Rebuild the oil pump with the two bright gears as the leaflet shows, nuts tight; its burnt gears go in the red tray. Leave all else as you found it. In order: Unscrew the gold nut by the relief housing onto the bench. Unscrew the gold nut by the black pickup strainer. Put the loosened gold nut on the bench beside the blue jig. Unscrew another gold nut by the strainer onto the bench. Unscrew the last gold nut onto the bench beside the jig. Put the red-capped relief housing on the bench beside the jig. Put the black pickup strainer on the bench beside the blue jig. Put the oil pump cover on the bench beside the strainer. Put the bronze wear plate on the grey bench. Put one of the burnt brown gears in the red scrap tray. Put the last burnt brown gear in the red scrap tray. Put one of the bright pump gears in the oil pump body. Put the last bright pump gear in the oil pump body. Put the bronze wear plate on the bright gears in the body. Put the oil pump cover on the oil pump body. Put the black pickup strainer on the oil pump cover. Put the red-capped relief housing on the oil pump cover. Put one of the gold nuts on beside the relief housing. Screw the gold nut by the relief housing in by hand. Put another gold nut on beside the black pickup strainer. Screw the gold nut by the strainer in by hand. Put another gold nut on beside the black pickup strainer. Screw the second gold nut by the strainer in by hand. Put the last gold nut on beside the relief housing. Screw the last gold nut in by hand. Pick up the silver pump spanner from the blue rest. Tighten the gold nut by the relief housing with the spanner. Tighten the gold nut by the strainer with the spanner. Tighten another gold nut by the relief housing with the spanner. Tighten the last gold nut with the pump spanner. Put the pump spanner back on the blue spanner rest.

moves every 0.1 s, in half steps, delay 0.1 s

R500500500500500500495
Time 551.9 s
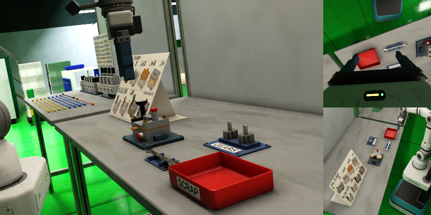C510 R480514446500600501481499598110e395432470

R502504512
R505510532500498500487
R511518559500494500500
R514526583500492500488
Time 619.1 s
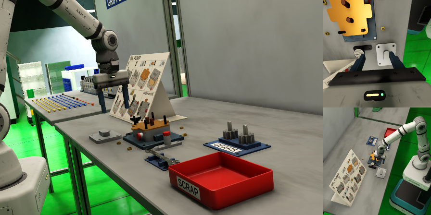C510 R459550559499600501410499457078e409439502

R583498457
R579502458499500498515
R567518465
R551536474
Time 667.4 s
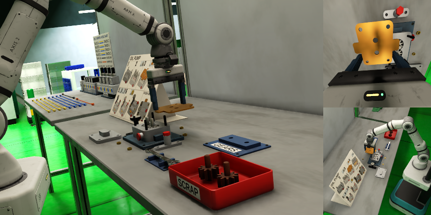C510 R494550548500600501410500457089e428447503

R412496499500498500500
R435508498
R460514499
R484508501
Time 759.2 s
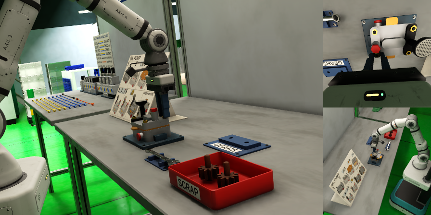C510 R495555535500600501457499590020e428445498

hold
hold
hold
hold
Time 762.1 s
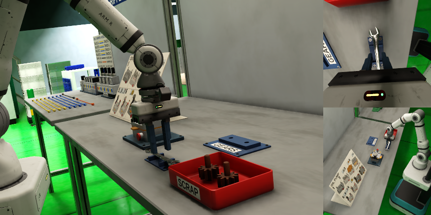C510 R491566477499600501409500459027e427441475

R499532502
R499530502500498500500
R500516500
hold
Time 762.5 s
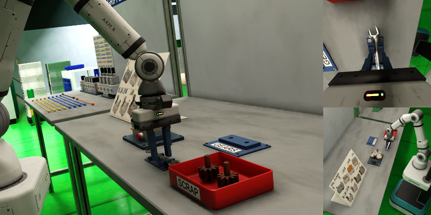C510 R491571478499600501410500457027e431443475

R500502500
hold
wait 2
R500498500500500500473
hold
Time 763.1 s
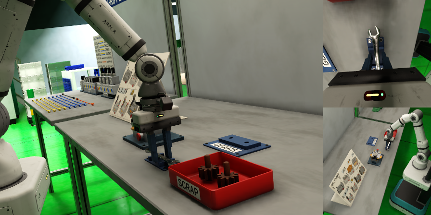C510 R491571478499600501410500457027e431443475

hold
hold
hold
hold
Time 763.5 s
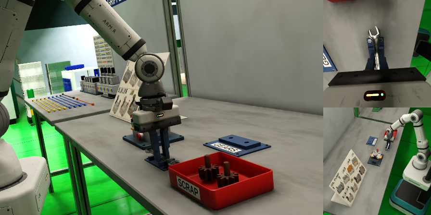C510 R491571478499600501410500457013e431443475

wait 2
R494482508500494500500
R487466519500484500500
R471460542500464500500
R455464566500446500500
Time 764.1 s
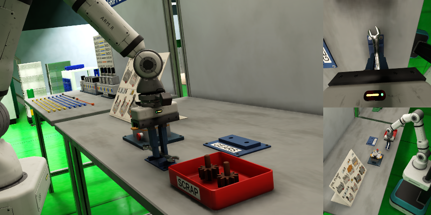C510 R489566480500600500414500450013e425440477

R448468578500436500500
R446468579500432500500
R446470579502432501500
R446470579502432501500
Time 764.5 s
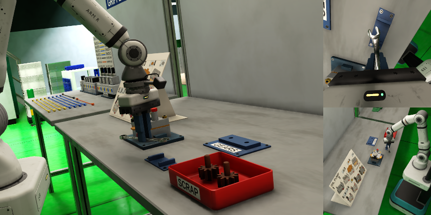C510 R478560496500600500446500416013e413436481

R446468579501434502500
R446468579501434502500
R446470579502434501500
R451476573502438501500
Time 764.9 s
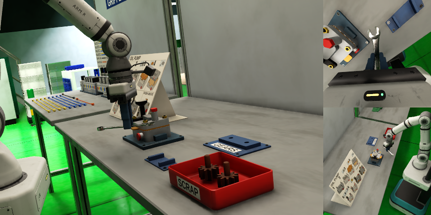C510 R466553513499600500493500400013e403434483

R467498550502458501500
R485522525501478502500
R496526507
R499516502
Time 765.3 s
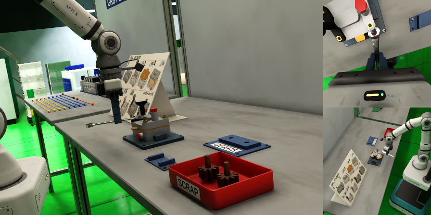C510 R460554522499600500520500402013e403434486

hold
hold
hold
hold
hold
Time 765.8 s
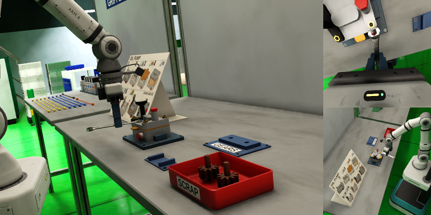C510 R460556522499600500520500402013e403434486

R502500501
hold
R503500503
R503500503500502500500
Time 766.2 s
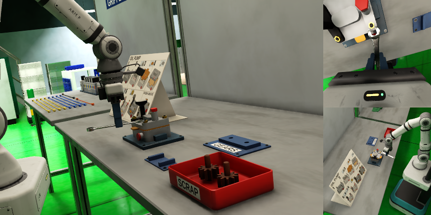C510 R461556522499600500520500402013e404434486

R502500506500504500500
R500498508500508500500
R498498515502518499500
R500500521502526499500
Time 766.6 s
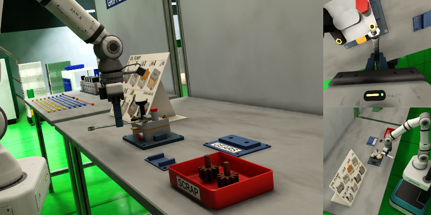C510 R461556524499600500512500401013e404435487

R501500525500530500500
R503498524500530500500
R503498518502522499500
R503500512502514499500
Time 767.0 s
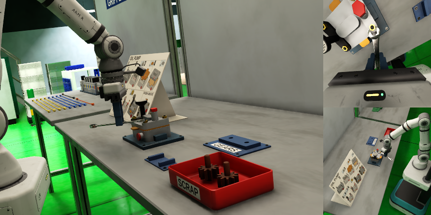C510 R461556528499600500490500400013e405435489

hold
R502500501
hold
hold
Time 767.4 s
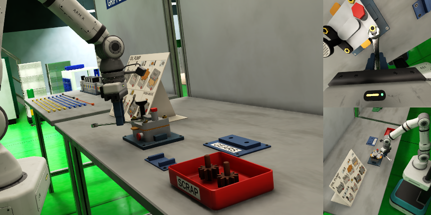C510 R461556529499600500488500401013e406435489

R502500501
R504500501
R508500500
R509500502
R508500500
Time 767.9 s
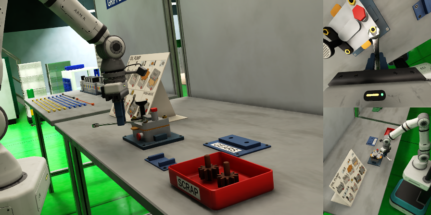C510 R463556529499600500488500401013e407436490

R505500503500502500500
R503500510500516500500
R505500517500528500500
R506500519500534500500
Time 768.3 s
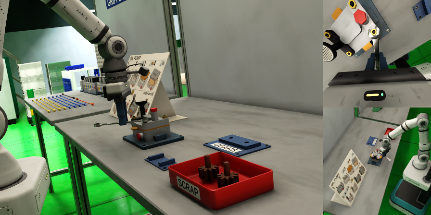C510 R464556530499600500480500402013e408436491

R508500521500536500500
R508500521500536500500
R510500520502536499500
R512500519502536499500
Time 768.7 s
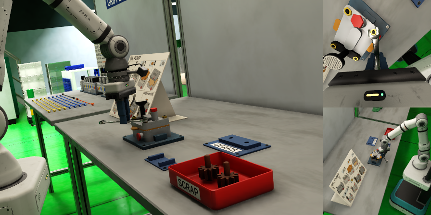C510 R465556534499600500456500410013e410437493

R515500521500538500500
R516500520500538500500
R516500518502538499500
R518500518501538498500
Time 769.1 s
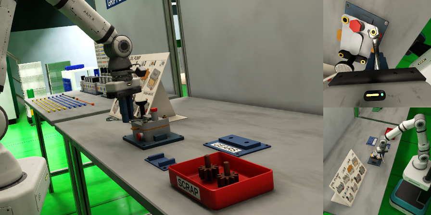C510 R467556538498600500434499425013e412438495

R517500516501536498500
R514500511502524499500
hold
hold
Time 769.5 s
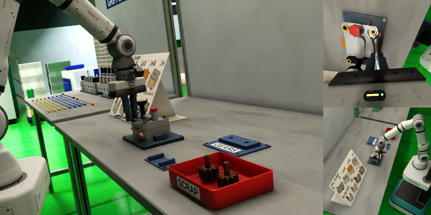C510 R469556540499600501421499439013e413439496

R502500501499498498500
R502500499499494498500
R498500499500490500500
R491500498502486499500
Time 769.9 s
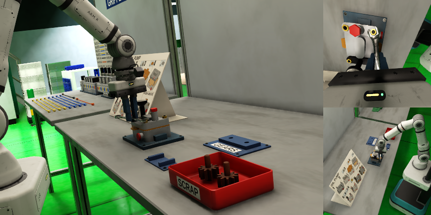C510 R469556540499600500422500437013e413439496

R487498504
R484496509500496500500
R486498510
R492498507500498500500
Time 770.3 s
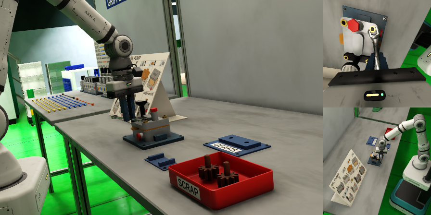C510 R466556541499600501426500433013e411438496

R494486500500492500500
R496476493500486500500
R494480485500478500500
R490490480500470500500
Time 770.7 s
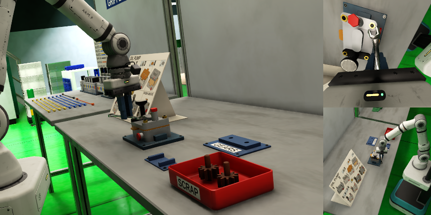C510 R465552540499600501431500428013e409437494

R489496478500466500500
R491494476500464500500
R491494476500466500500
R489494478500466500500
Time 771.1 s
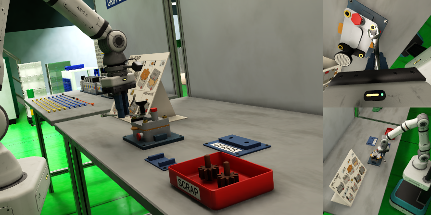C510 R463551536499600501451500413013e406435491

R490494480500466500500
R489494478500466500500
R489496478500466500500
R490498480500468500500
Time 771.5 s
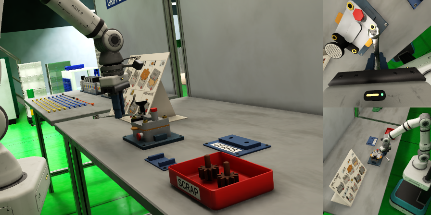C510 R461550531499600501475501403013e402434487

R494514485498478501500
R498528492500488500500
R499528498
R499516498
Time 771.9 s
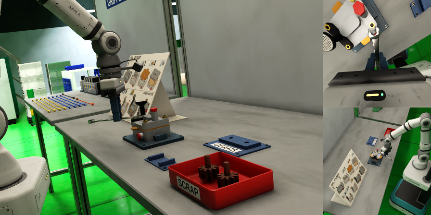C510 R460554528499600501489501401013e404435488

hold
R500500500
hold
hold
R500500500
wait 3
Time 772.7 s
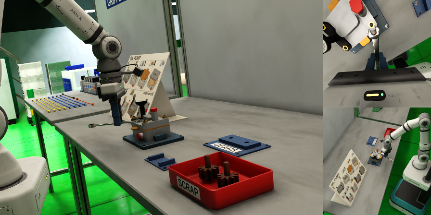C510 R459556528499600501489501401013e404435488

hold
R502498499
R504500499
R505500496
R504500493500498500500
R503498491500492500500
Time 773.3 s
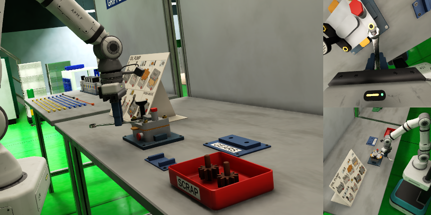C510 R460556528499600501490501401013e405435488

R504498484498484501500
R504498480498474499500
R505500475499470498500
R506500477499470498500
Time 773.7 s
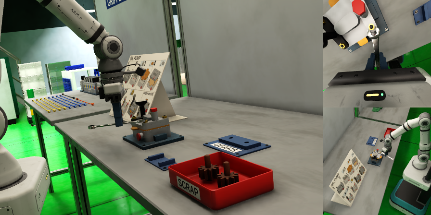C510 R461556524499600501508501400013e404435487

R506500484498478499500
R505498490498486501500
hold
R502500499
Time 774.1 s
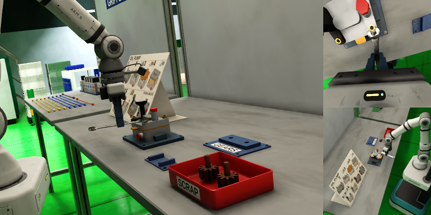C510 R462556522498600500520501402013e405435486

hold
hold
hold
R502500501
R504500501
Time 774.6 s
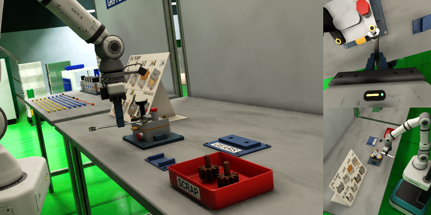C510 R462556522499600500520500402013e405435487

R507500502
R507500504
R507500504
R506500505499502498500
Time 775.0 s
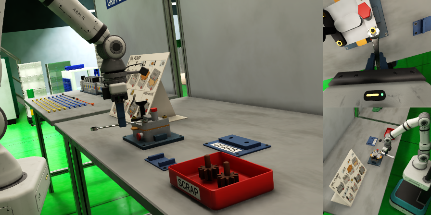C510 R463556523499600500520500402013e406435487

R501500510500516500500
R497500518500530500500
R498500521500536500500
R499500525502540499500
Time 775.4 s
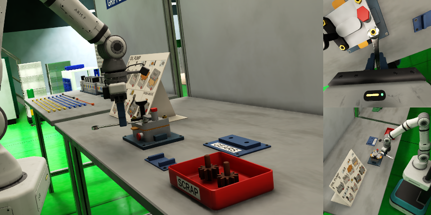C510 R463556526499600500503500400013e407435489

R502500527502542499500
R502500527502542499500
R504500528502542499500
R506500527502542499500
